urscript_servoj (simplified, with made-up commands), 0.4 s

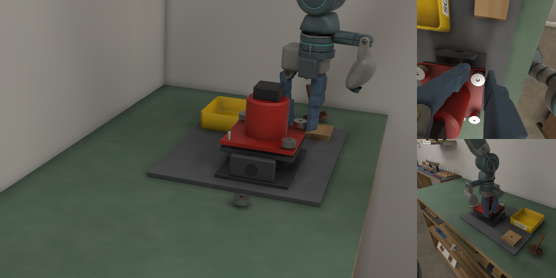R joints -3 35 113 0 32 -94, 531 28 87, 0 0 -100, -99 -12 0, 34. Torso joints 256. Camera 40 1086 488, 53 -77 -36, -82 -58 4
servoj([-0.0564, 0.6090, 1.9700, 0.0014, 0.5594, -1.6360])
rq_move(159)
set_torso([0.256])

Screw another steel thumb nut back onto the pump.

servoj([-0.0493, 0.6124, 1.9625, -0.0024, 0.5622, -1.9207])
